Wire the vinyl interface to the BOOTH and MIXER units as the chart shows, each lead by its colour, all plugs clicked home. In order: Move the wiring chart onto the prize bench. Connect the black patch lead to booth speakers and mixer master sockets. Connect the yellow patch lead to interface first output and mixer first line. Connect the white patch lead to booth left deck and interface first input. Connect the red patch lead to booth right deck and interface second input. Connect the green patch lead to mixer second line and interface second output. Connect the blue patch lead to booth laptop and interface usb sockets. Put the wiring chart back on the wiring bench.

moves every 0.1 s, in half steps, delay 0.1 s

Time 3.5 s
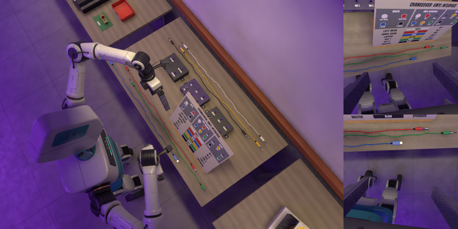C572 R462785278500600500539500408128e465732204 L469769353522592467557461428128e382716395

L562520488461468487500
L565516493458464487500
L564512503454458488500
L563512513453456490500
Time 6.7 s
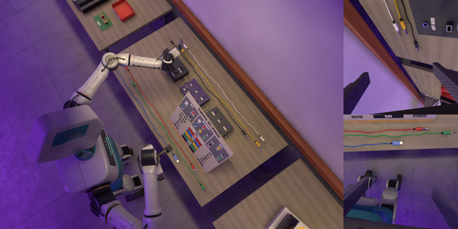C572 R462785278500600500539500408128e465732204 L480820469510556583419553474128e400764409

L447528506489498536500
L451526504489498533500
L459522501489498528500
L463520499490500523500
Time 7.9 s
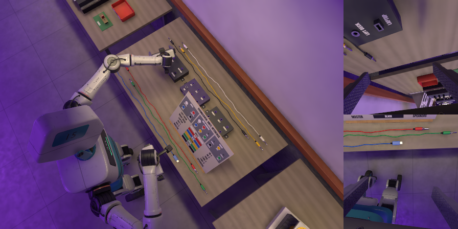C572 R462785278500600500539500408128e465732204 L457832470477567571405500469128e401768409

hold
R499500501
R495502506503502503500
R488504513506502508500
R483504519511504512500
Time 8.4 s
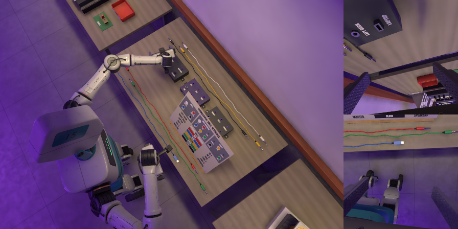C572 R462785279498600502539502408128e465732204 L457832470477567570405500469128e401768409

R479504527512506516500
R472502534517508520500
R467500540520510526500
R464496546523512528500e505518491
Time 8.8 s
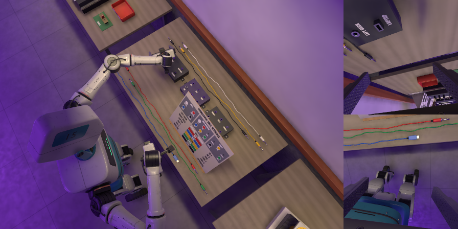C572 R456786285485598513532517407128e467735203 L457832470477567570405500469128e401768409

R461488553525516533500
R461478559528520538500
R464468564529524542500
R470458567530526548500
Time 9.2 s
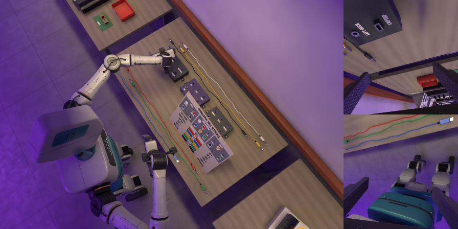C572 R447783298463586535512542410128e468740201 L457832470477567570405500469128e401768409

R481446569531530552500
R496432571531536555500e503534481
R514422569530540559500e500532482 Le497506503
R536416564529542563500
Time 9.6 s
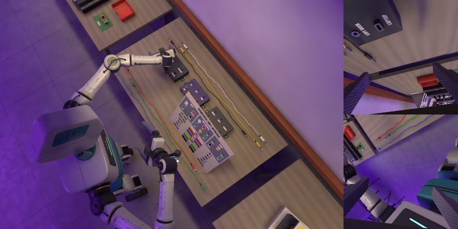C572 R445769313447556564469557424128e470748198 L457832470477567570405500469128e401768409

R563412559529546566500
R589412550529550569500
R615416536528554571500
R639424525525556571500e493530481
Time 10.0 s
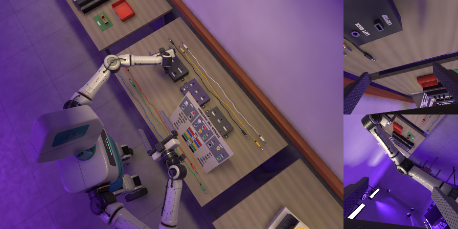C572 R457752324454518587425545451128e470757195 L457832470477567570405500469128e401769409

R656436511524556569500e493524483
R668450495524556567500e495522488 L500500500
R673464480522558562500e497520492
R670476469519558560500e498512496
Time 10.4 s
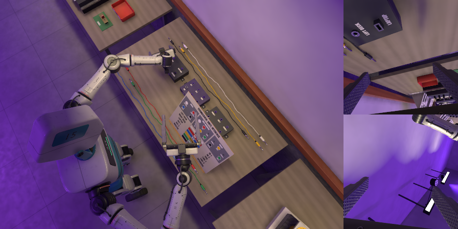C572 R491738327494486599400501494128e469762191 L457832470477567570405500469128e401769409

R659484463516556557500e501504501
R645492455514554553500e505500507
R634506448509554553500e506494511
R613512445507550549500e508488515
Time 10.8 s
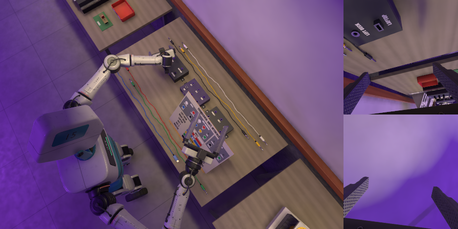C572 R531735317548484586420453536128e469763191 L457832470477567570405500469128e401769409

R588524447503546548500e510486519
R566534447497542548500e508480518
R545544449493538550500e508476521
R525556448490536550500e507476519
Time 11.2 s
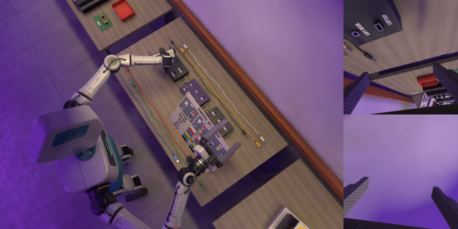C572 R549742305576508565459429557128e471760194 L457832470477567570405500469128e401769409

R504566447486532552500e505476518
R483570447483528552500e505478518
R463574448480526555500
R446576449481524561500
